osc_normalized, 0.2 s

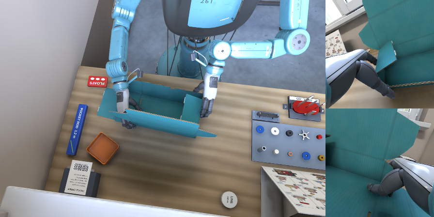R 484 -354 16, 48 40 -78, 86 -38 34, 43, tips 30 23 123, 19 82 125, 4 79 125. L 461 -96 73, 17 -34 -93, -98 -4 -17, 96, tips 15 10 124, 15 -106 123, 3 -104 125. Base. Camera 784 -275 969, -33 4 -94, 11 99 0

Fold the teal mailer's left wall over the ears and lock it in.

[0.000, 0.000, 0.000, 0.000, 0.000, 0.000, -0.06, 0.000, 0.000, 0.000, 0.000, 0.000, 0.000, 0.000, 0.000, 0.000, 0.003, -0.022, -0.003, 0.216, -0.010, 0.017, -1.00, 0.000, 0.000, 0.000, 0.009, 0.004, 0.003, 0.000, 0.000, 0.000, 0.000, 0.000, 0.000]
